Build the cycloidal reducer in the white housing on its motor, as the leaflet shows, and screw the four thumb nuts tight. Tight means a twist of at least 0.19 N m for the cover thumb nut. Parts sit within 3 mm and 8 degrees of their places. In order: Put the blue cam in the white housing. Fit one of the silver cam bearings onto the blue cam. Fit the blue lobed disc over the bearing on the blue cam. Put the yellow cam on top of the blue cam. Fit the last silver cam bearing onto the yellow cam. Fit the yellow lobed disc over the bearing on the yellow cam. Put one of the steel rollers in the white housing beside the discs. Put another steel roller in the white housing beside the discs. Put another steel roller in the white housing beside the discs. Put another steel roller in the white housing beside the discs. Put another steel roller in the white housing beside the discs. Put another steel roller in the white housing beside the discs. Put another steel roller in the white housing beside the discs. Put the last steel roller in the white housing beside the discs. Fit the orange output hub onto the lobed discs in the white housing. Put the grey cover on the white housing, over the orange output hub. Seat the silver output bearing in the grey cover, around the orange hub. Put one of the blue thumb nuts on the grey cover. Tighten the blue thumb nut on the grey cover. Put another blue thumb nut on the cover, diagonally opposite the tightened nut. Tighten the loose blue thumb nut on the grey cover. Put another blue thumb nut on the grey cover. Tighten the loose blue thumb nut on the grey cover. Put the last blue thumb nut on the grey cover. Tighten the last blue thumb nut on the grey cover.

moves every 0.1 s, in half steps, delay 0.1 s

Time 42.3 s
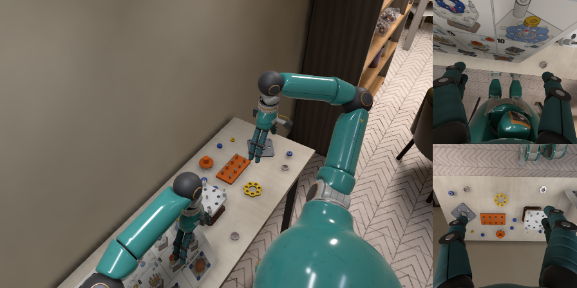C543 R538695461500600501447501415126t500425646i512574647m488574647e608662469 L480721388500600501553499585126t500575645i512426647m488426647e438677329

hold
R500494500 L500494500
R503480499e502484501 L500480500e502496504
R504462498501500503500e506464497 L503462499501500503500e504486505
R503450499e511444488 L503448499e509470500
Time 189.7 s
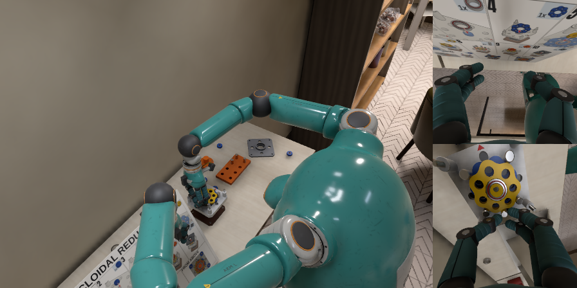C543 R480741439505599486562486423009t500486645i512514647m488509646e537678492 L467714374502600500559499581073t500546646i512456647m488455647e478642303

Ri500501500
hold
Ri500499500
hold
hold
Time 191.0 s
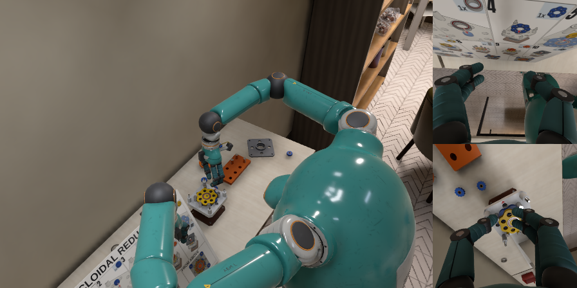C543 R496735463498599486548489413024t500479646i512520647m488520647e558673514 L467714375502600500559499581073t500546646i512456647m488455647e478642303

R560516590504520502500
R560516590504522502500
R559514588503522501500
R559514588504522502500
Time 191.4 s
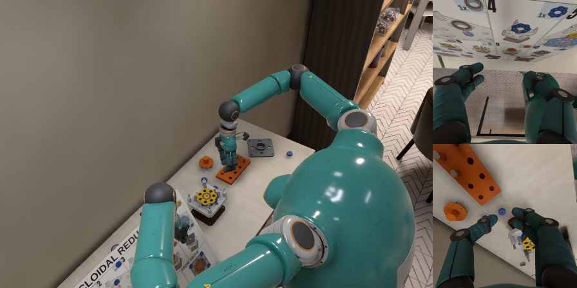C543 R510738483494599489533492406024t500479646i512520647m488520647e578673524 L467714374502600500559499581073t500546646i512456647m488455647e478642303

R558516589502520503500e592486524
R558518587502520503500
R553524581503518501500
R545534567503514501500
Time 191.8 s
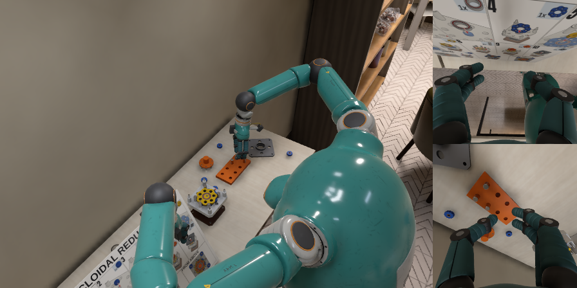C543 R522742502490599492519494402024t500479646i512520647m488520647e598671528 L468714374502600500559499581073t500546646i512456647m488455647e478642303

R526540543503508501500
R511538519
R503522505
R500508500
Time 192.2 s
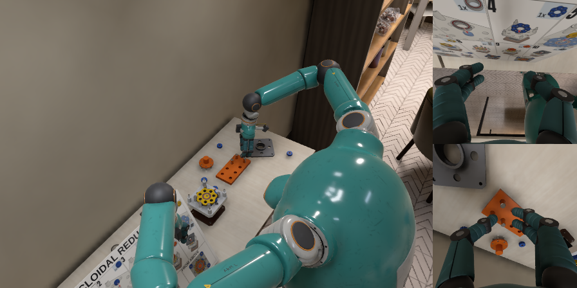C543 R526750508490599494516495401024t500479646i512520647m488520647e602673529 L467714374502600500559499581073t500546646i512456647m488455647e478642303

hold
hold
hold
R500520500
R499540498
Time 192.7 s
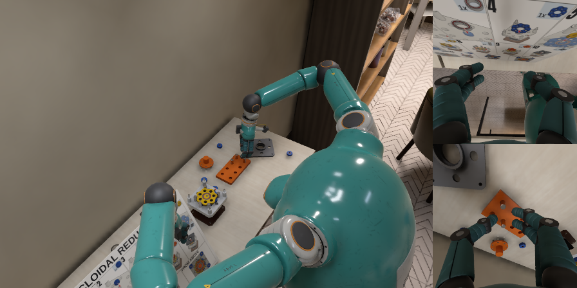C543 R526751508490599494516496401024t500479646i512520647m488520647e602674528 L467714374502600500559499581073t500546646i512456647m488455647e478642303

R499544498
R500534500498502501500
R500520500
R500508500500500500500
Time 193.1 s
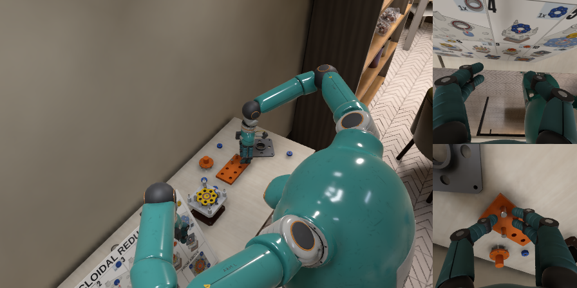C543 R526759508489599493515495401024t500479646i512520647m488520647e601677528 L467714374502600500559499581073t500546646i512456647m488455647e478642303

hold
R500498500
Rt500504500i500495500m500496500
Rt500505500i500494500m500495500
Rt500505500i500494500m500495500
Rt500505500i500494500m500495500
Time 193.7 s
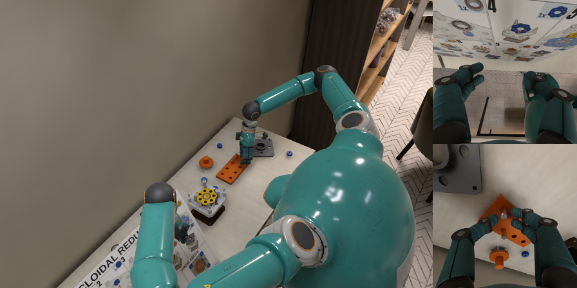C543 R526759508489599493516495401016t500482646i512516647m488516647e601678528 L467714374502600500559499581073t500546646i512456647m488455647e478642303

Rt500505500i500494500m500495500
Rt500505500i500494500m500495500
Rt500505500i500494500m500495500
Rt500500499i500498499m500495500
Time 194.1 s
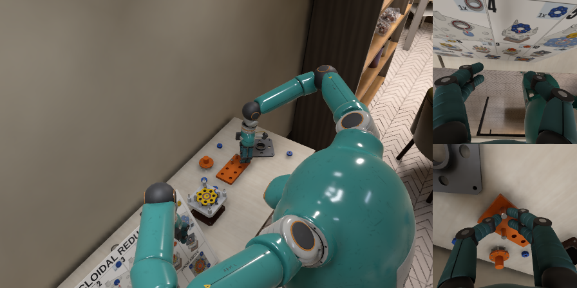C543 R526759508489599493516495401007t500487646i512511648m488511647e601678528 L467714374502600500559499581073t500546646i512456647m488455647e478642303

Rt500499500m500494500
Rt500503499i500496498m500499499
Rt500507498i500494498m500498498
Rt500508498
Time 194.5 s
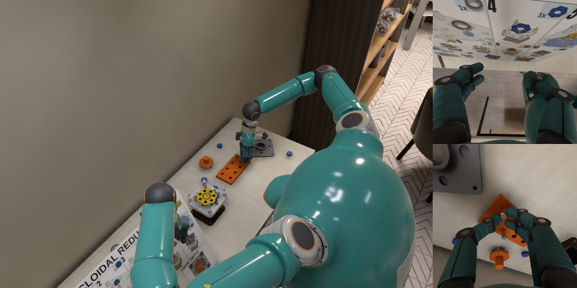C543 R526759508489599493516495401004t500487646i512510647m488506646e601678528 L467714374502600500559499581073t500546646i512456647m488455647e478642303

R500498500t500506498i500493498
R500486500
R499468498
R496448493500498500500
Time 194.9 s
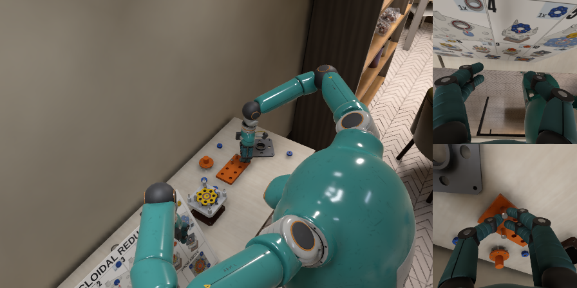C543 R526757508489599493515495401002t500489646i512511648m488506645e601676528 L467714374502600500559499581073t500546646i512456647m488455647e478642303

R490436483500494500500e493466499
R477436463500486500500
R464444440500480500500
R454458427499476498500
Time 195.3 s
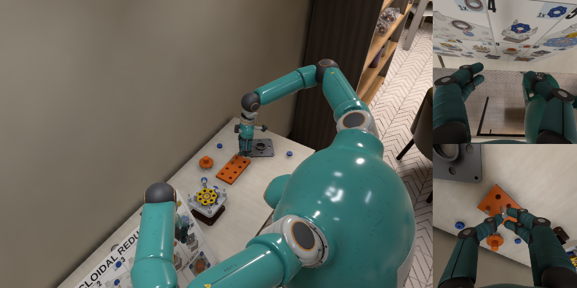C543 R522744502489599493523495403002t500489646i512511648m488506645e596671528 L468714374502600500559499581073t500546646i512456647m488455647e478642303

R451466422499476498500
R451472422500476500500
R450474420500476500500e418494477
R450474420500476500500
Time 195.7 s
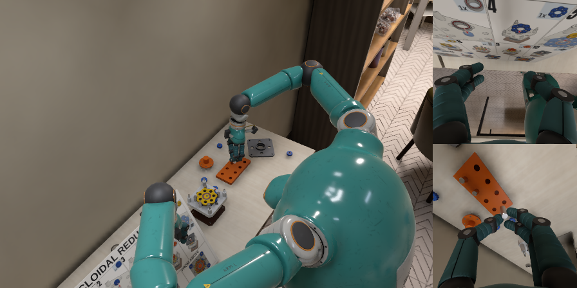C543 R511736485492599491540495408002t500489646i512511648m488506645e579671524 L467714374502600500559499581073t500546646i512456647m488455647e478642303

R448474421500476500500
R448474421500476500500
R450478420500476500500
R456490426500480500500
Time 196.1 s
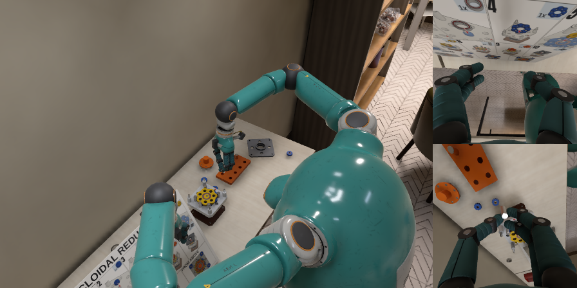C543 R501731469494599490554495416002t500489646i512511648m488506645e565670519 L467714374502600500559499581073t500546646i512456647m488455647e478642303

R461504439498488501500
R475520464498494501500
R489528485e487508489
R499520498e496502498
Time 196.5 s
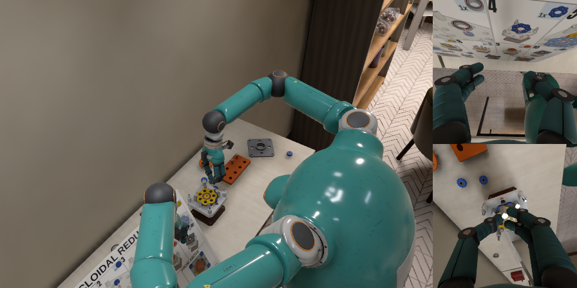C543 R493732456495599489563494422002t500489646i512511648m488506645e553672510 L467714374502600500559499581073t500546646i512456647m488455647e478642303

hold
R500500500
hold
hold
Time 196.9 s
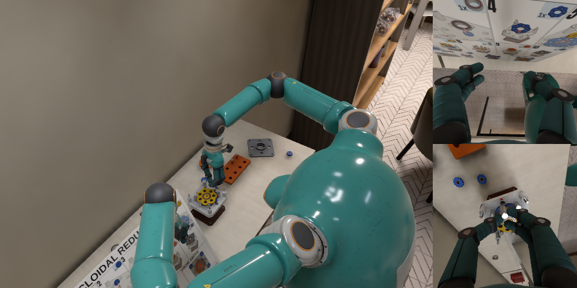C543 R493734456495599489563495422002t500489646i512511648m488506645e553672510 L467714374502600500559499581073t500546646i512456647m488455647e478642303

hold
hold
R500502500499500494500
R497502502497500486500
R497502502494500485500
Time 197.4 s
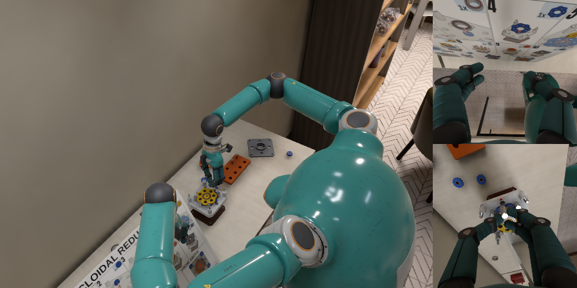C543 R493735456498599488562492422002t500489646i512511648m488506645e553672510 L467714374502600500559499581073t500546646i512456647m488455647e478642303

hold
R501502502
R501504502502500499500
R500508500
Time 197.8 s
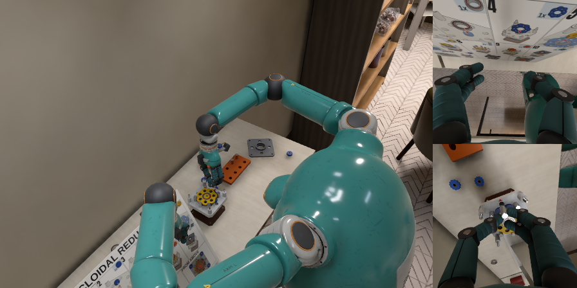C543 R493735457503599486562487422002t500489646i512511648m488506645e551673508 L467714374502600500559499581073t500546646i512456647m488455647e478642303

R499508498
R500508500
R501508502
R500508500
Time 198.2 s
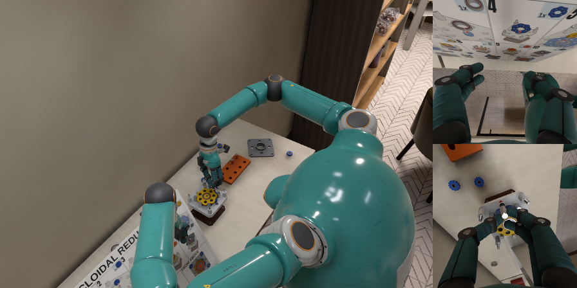C543 R493737456503599486562487422002t500489646i512511648m488506645e551674508 L467714374502600500559499581073t500546646i512456647m488455647e478642303

R500510500
R500510500
R499508498
R499508498
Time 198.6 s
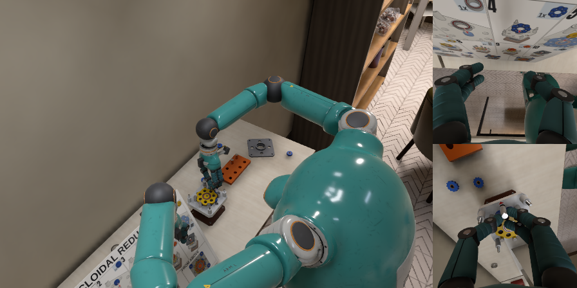C543 R492739456503599486562487422002t500489646i512511648m488506645e550675508 L467714374502600500559499581073t500546646i512456647m488455647e478642303

R500508500
R500508500
R500506500
R500504500
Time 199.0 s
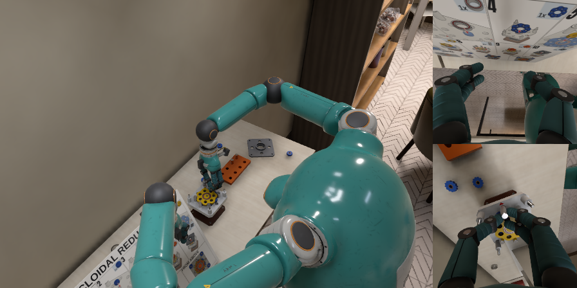C543 R492741456503599486562487422002t500489646i512511648m488506645e550676508 L467714374502600500559499581073t500546646i512456647m488455647e478642303

hold
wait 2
Rt500502499i500496498
Rt500499500i500499500
Rt500498500i500502500m500502500
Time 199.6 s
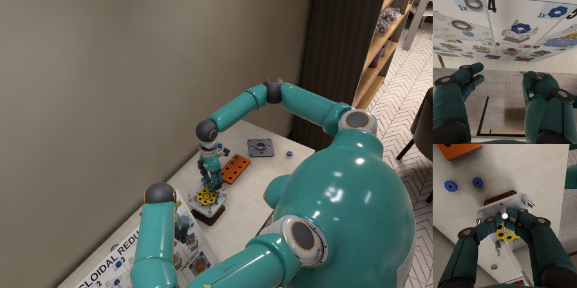C543 R492741456503599486562487422002t500489646i512511648m488506645e550676508 L467714374502600500559499581073t500546646i512456647m488455647e478642303

Rt500497500i500503500m500503500
Rt500497500i500504500m500505500
Rt500496500i500505500m500506501
Ri500503499m500506501
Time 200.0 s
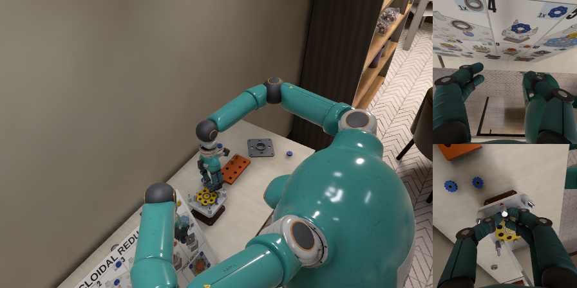C543 R492741456503599486562487422009t500485646i512514648m488509645e550676508 L467714374502600500559499581073t500546646i512456647m488455647e478642303

Rt500499500m500505501
Ri500500499
Rm500502501
hold
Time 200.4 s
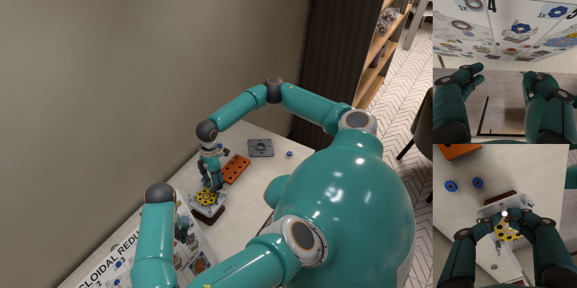C543 R492741456503599486562487422015t500484646i512516647m488515647e550676508 L467714374502600500559499581073t500546646i512456647m488455647e478642303

hold
R503476505t500495500i500504500m500505500
R506454515500502500500
R514458533500520500500
R521480550500540500500
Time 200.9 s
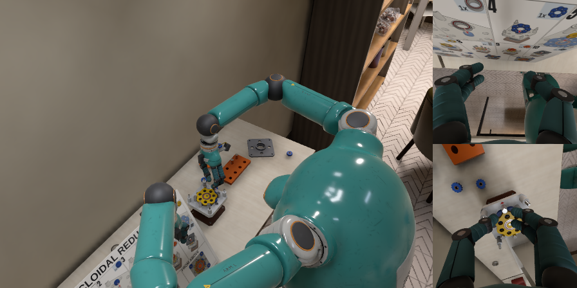C543 R494734460502599486557488419023t500479646i512519647m488519647e554673511 L467714374502600500559499581073t500546646i512456647m488455647e478642303

R524496555501554502500
R522504552501562502500e552490535
R520508548501566502500
R520510548503566501500
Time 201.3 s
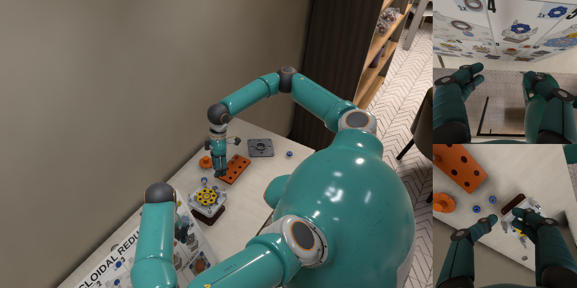C543 R499734471494599488516489402024t500479646i512520647m488520647e565671518 L467714374502600500559499581073t500546646i512456647m488455647e478643303

R521512550503566501500
R520512548503566501500
R520510548503566501500
R520510548503566501500
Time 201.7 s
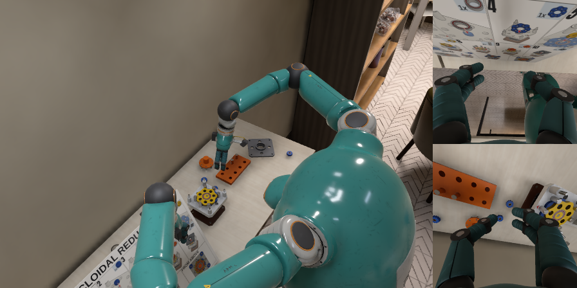C543 R503736482488599494467490406024t500479646i512520647m488520647e574671523 L467714374502600500559499581073t500546646i512456647m488455647e478643303

R520512548503566501500
R520512548504566500500e528492509
R520512548503566498500e525492507
R519510546502566499500e522496506
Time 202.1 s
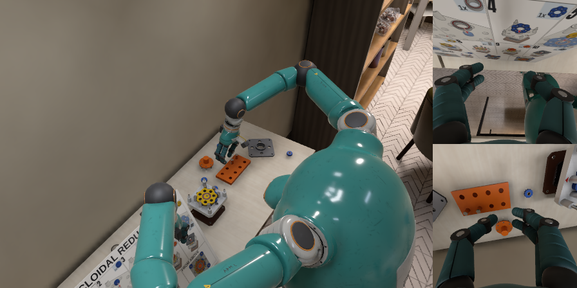C543 R508739493487599503426492433024t500479646i512520647m488520647e581670525 L467714374502600500559499581073t500546646i512456647m488455647e478642303

R519514546502566499500
R519516549503564498500
R518522547502554496500
R517532543501542497500
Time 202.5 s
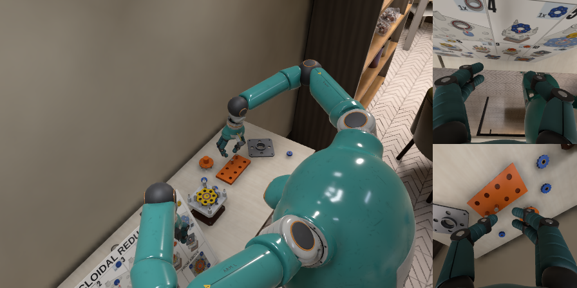C543 R512742504491599510404494474024t500479646i512520647m488520647e585671526 L467714374502600500559499581073t500546646i512456647m488455647e478642303

R511538528500524500500
R505536513
R502522503
hold
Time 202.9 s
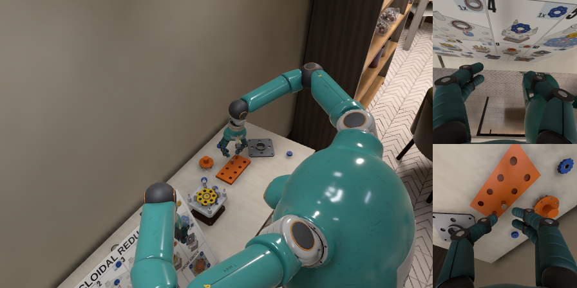C543 R514749508492599511401494484024t500479646i512520647m488520647e587674527 L467714374502600500559499581073t500546646i512456647m488455647e478643303

hold
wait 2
R498520501
R498540501
R499544503
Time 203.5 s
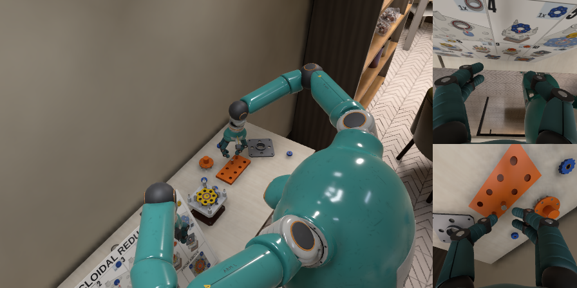C543 R514752508492599511402494484024t500479646i512520647m488520647e586677526 L467714374502600500559499581073t500546646i512456647m488455647e478642303

R499534503
R499520503
R500506500
hold
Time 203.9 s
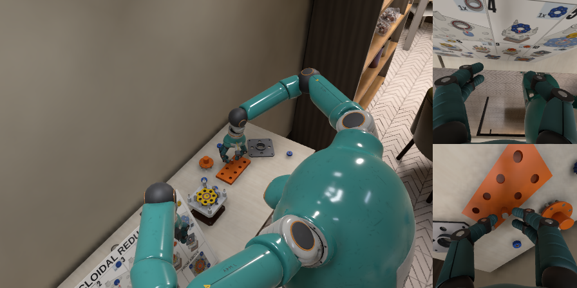C543 R514758508492599511402494484024t500479646i512520647m488520647e586679526 L467714374502600500559499581073t500546646i512456647m488455647e478642303

hold
R500500500500502500500t500505500i500495500m500496500
Rt500506500i500494500m500495500
Rt500506500m500495500
Rt500506500i500494500m500495500
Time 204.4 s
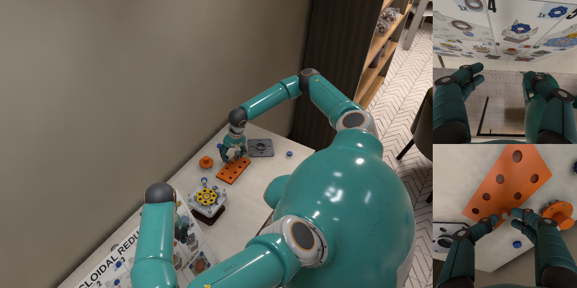C543 R514758508492599511401494485016t500483646i512516647m488516647e586679526 L467714374502600500559499581073t500546646i512456647m488455647e478642303

Rt500506500i500494500m500495500
Rt500506500i500494500m500495500
Rt500506500i500494500m500495500
Rt500500499i500499499m500495500
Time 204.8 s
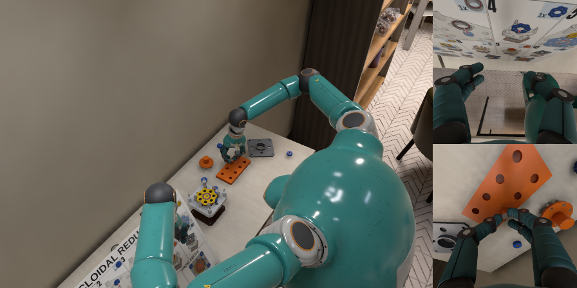C543 R514758508492599511401494485006t500488646i512512648m488511647e586679526 L467714374502600500559499581073t500546646i512456647m488455647e478642303

Rm500495500
Rt500502499i500496498m500497500
Rt500508498i500493498m500499499
Rm500499498
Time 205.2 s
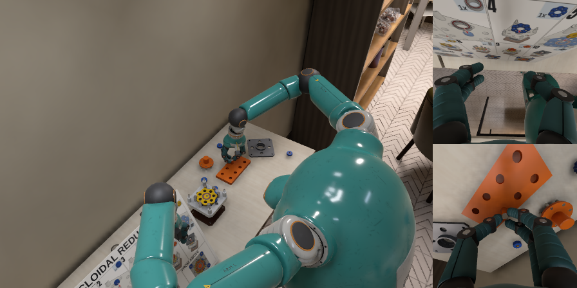C543 R514758508492599511401494484004t500488646i512511647m488506647e586679526 L467714374502600500559499581073t500546646i512456647m488455647e478643303

R500496500i500493498m500499499
R500482500
R500464500500498500500
R500440500500496500500e505462502
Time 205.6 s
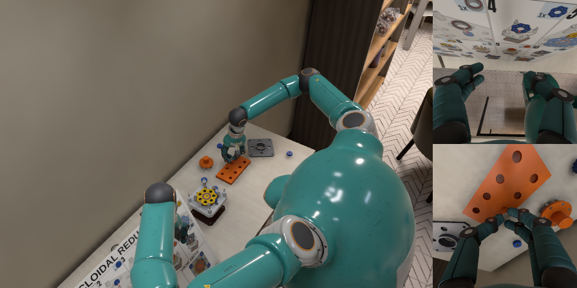C543 R514756508492599511401494484001t500491646i512512648m488506646e586677526 L467714374502600500559499581073t500546646i512456647m488455647e478643303

R497420495500492500500e503452501
R487410477500486500500
R474418457500480500500
R458438439502476499500
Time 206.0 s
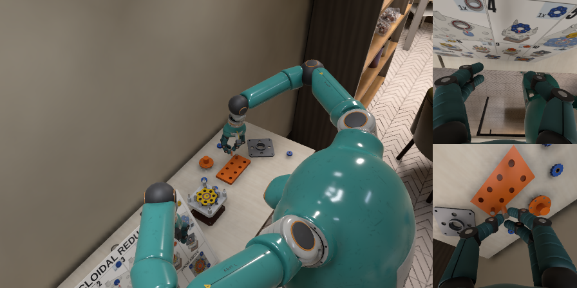C543 R512739505491599510403493476001t500491646i512512648m488505646e584668526 L468714374502600500559499581073t500546646i512456647m488455647e478642303

R448462421501476497500
R443480413499476498500
R441486412500476500500e419496463
R441488412500478500500e419494459
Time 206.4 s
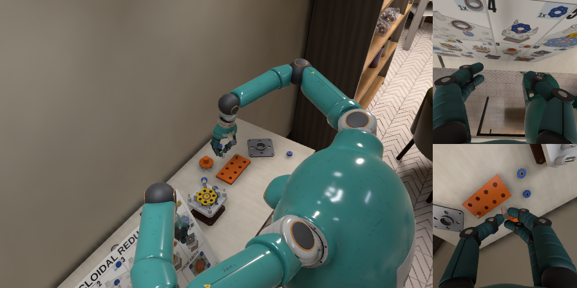C543 R502731490490599509408494461001t500491646i512512648m488505646e572668522 L467714374502600500559499581073t500546646i512456647m488455647e478642303

R442488411500478500500e422496452
R442492411500476500500e425502448
R442490413499478503500e429500444
R447504419498482501500e435506442
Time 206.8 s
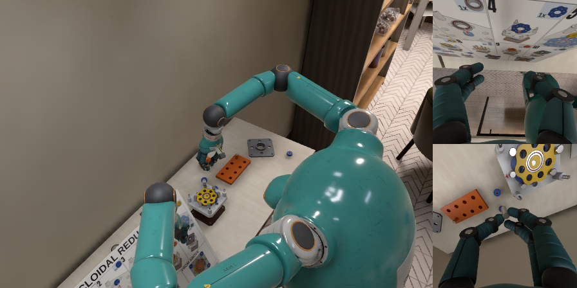C543 R487728468489599507417495444001t500491646i512512648m488505646e551667508 L467714374502600500559499581073t500546646i512456647m488455647e478642303

R453512430500484500500
R470526455
R488534479
R498522497
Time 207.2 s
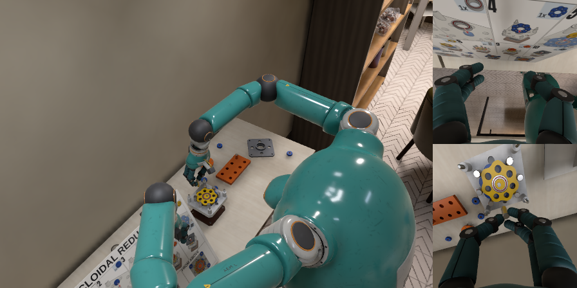C543 R479732455489599506423495437001t500491646i512512648m488505646e542670499 L467714374502600500559499581073t500546646i512456647m488455647e478642303

R501508502
hold
hold
hold
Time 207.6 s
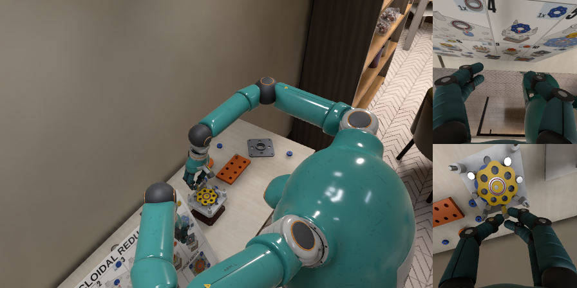C543 R479734455488599506423495437001t500491646i512512648m488505646e542671500 L467714374502600500559499581073t500546646i512456647m488455647e478642303

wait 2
R499500503495500503500
R499502507486500508500
R501502511484500509500
hold
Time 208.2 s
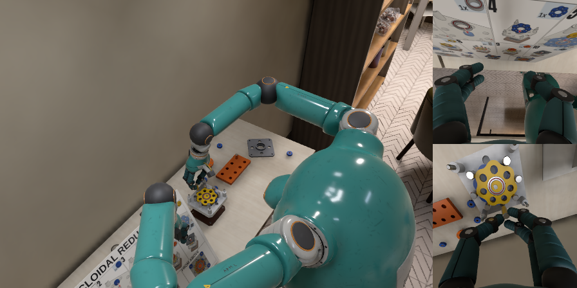C543 R479735456485599500423488437001t500491646i512512648m488505646e546673504 L467714374502600500559499581073t500546646i512456647m488455647e478642303

R500500500
R499504498
R500508500
R500508500
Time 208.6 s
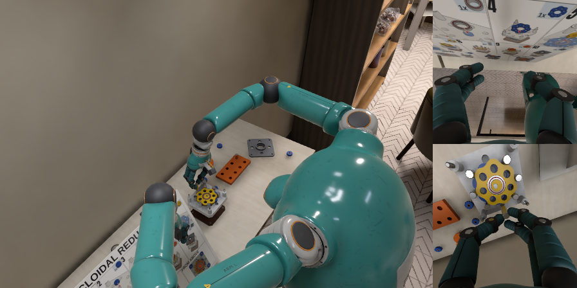C543 R479735456484599498423486437001t500491646i512512648m488505646e546673504 L467714374502600500559499581073t500546646i512456647m488455647e478642303

R500508500
R500508500
R500510500
R500508500
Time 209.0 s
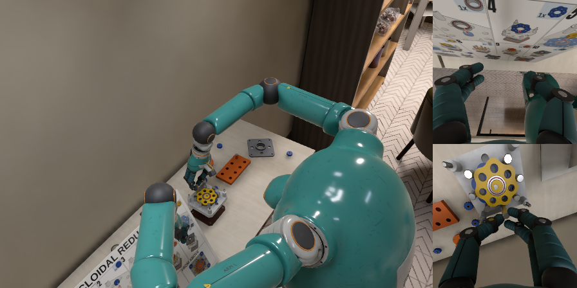C543 R479737456484599498423486438001t500491646i512512648m488505646e546675504 L467714374502600500559499581073t500546646i512456647m488455647e478642303

R500508500
R502508499
R502510499i500491497
R502508499
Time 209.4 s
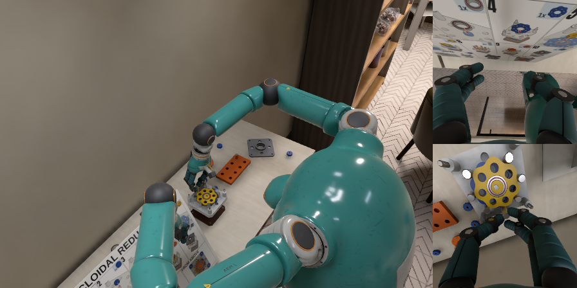C543 R479739456484599498423486437001t500491646i512512648m488505646e546676504 L467714374502600500559499581073t500546646i512456647m488455647e478642303

R500508500
R500506500
hold
hold
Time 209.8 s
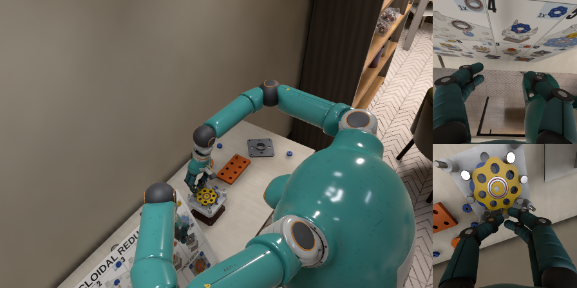C543 R479741456484599498423486437001t500491646i512512648m488505646e546676504 L467714374502600500559499581073t500546646i512456647m488455647e478642303

hold
Rt500502499i500495498
Rt500501500i500499500
Rt500498500i500502500m500502500
Rt500497500i500503500m500503500
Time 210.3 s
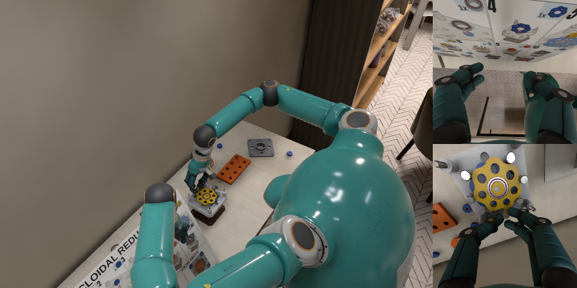C543 R479741456484599498423486437002t500490646i512513648m488505646e546676504 L467714374502600500559499581073t500546646i512456647m488455647e478642303

Rt500496499i500504499m500505500
Rt500494499i500505499m500507500
Ri500502499m500507501
Rt500497500i500500499
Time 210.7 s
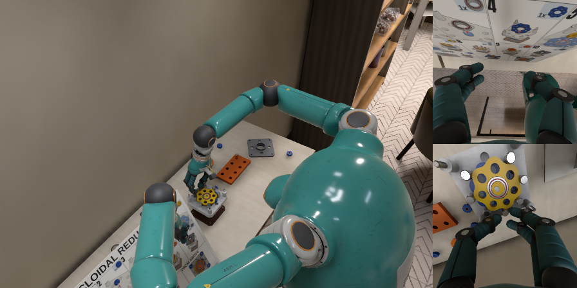C543 R479741456484599498423486437013t500484645i512517647m488512646e546676504 L467714374502600500559499581073t500546646i512456647m488455647e478642303

Rm500503501
hold
Ri500499500m500501500
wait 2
R504474507t500496500i500504500m500505500
R513452518
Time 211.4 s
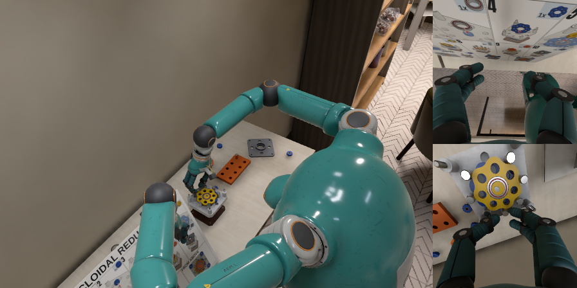C543 R479740457484599498423486437015t500483646i512516647m488515646e547675505 L467714374502600500559499581073t500546646i512456647m488455647e478642303

R531458547
R550482573502500499500e559480552
R558502587503500498500e570486555
R558512589505500497500
